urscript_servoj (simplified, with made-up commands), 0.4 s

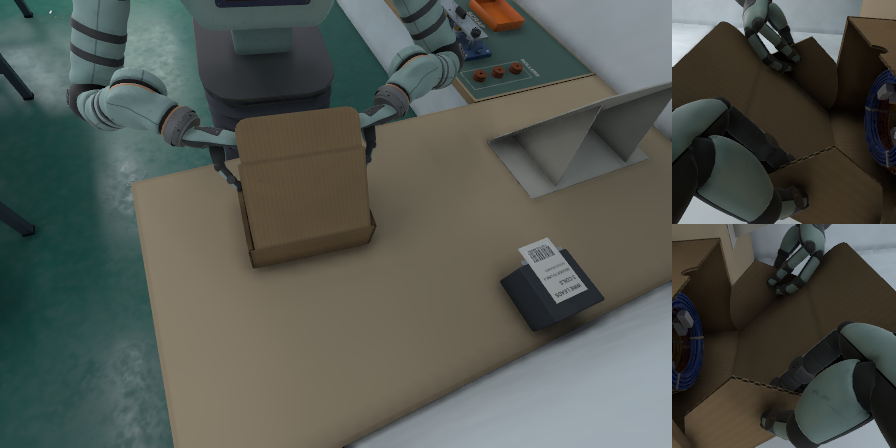R joints 18 29 -12 130 71 -67 -34, 456 -97 145, 68 24 -69, 6 92 38, 0, tips 9 29 103, 18 36 103, 4 47 103. L joints 21 43 -20 132 63 -53 -24, 453 101 146, 69 -22 -69, -8 92 -38, 3, tips 8 -26 103, 17 -36 103, 4 -47 103. Torso joints 229. Base. Camera 819 -87 628, -46 22 -86, 26 96 10
right: servoj([0.3180, 0.5049, -0.2112, 2.2756, 1.2368, -1.1670, -0.5847])
right: rq_move(254)
right: set_thumb([0.009, 0.029, 0.103])
right: set_index([0.018, 0.036, 0.103])
right: set_middle([0.004, 0.047, 0.103])
left: servoj([0.3687, 0.7431, -0.3546, 2.3031, 1.1003, -0.9325, -0.4230])
left: rq_move(246)
left: set_thumb([0.008, -0.026, 0.103])
left: set_index([0.017, -0.036, 0.103])
left: set_middle([0.004, -0.047, 0.103])
set_torso([0.229])
set_base([0.000, 0.000, 0.0000])

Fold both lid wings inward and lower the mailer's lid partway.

right: servoj([0.3227, 0.5038, -0.2178, 2.2661, 1.2403, -1.1688, -0.5857])
right: rq_move(255)
right: set_thumb([0.019, 0.042, 0.099])
right: set_index([0.016, 0.024, 0.096])
left: servoj([0.3867, 0.7899, -0.3373, 2.3517, 1.1699, -1.0151, -0.2961])
left: rq_move(229)
left: set_thumb([0.008, -0.022, 0.104])
left: set_index([0.017, -0.039, 0.104])
left: set_middle([0.004, -0.050, 0.103])
set_base([0.000, 0.000, -0.0001])
